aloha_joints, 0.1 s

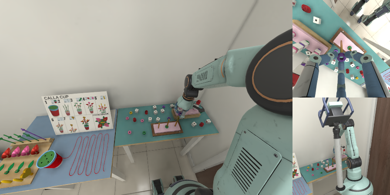R joints 11 10 118 2 45 -112, 387 -72 993, 0 0 -100, -17 99 0, 21, tips 0 -18 146, 17 9 146, -17 10 146. Torso joints 272. Base. Camera 53 199 1523, 69 -9 -72, -13 -99 0
[0.185, 0.168, 2.052, 0.041, 0.784, -1.954, 0.15, 0.000, -0.018, 0.146, 0.017, 0.009, 0.146, -0.017, 0.010, 0.146, 0.272, 0.000, 0.000, 0.000]

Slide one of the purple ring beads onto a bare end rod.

[0.184, 0.208, 2.072, 0.044, 0.724, -1.957, 0.05, 0.000, -0.015, 0.144, 0.012, 0.007, 0.144, -0.011, 0.006, 0.144, 0.272, 0.000, 0.000, 0.000]
